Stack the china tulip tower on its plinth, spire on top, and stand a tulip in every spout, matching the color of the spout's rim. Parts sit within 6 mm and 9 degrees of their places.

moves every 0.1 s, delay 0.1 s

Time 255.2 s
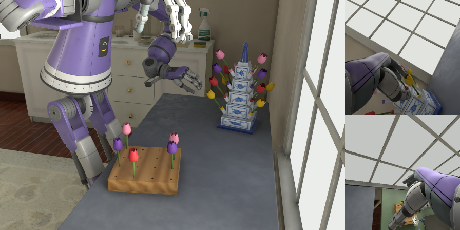C523 R496523399500600499572500431096t515488623i521606624m504606625r487607622e418515433 L527612573575565486456565562037t515479624i523427626m506427625r490460566e509551649

L476512461492513512500e507513485
L475509457494513512500e507515483
L476506456496512511500e507515481
L476504453498512510500e508516476
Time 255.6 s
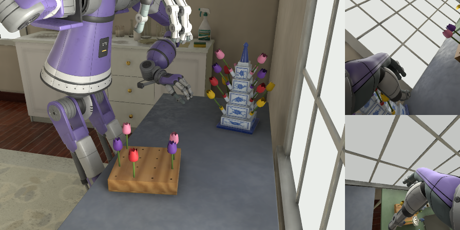C523 R496523399500600499572500431096t515488623i521606624m504606625r487607622e418515433 L515617555559574466457563564037t515479624i523427626m506427625r490460566e511557643

L478501452501510509500e508516473
L477498450503510508500e509517468
L479495451504509507500e510516464
L479493449506508507500e511516458
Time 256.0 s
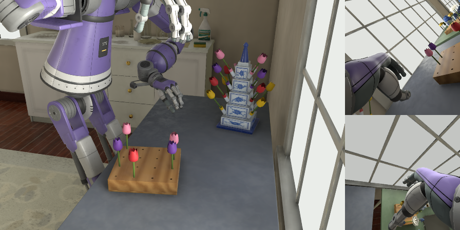C523 R496523399500600499572500431096t515488623i521606624m504606625r487607622e418515433 L504617532542582460460556573037t515479624i523427626m506427625r490460566e515566627

L480492449507508507500e510514454
L480492450507508507500e509511451
L480493449507508507500e508508447
L480492448507508506500e506504445
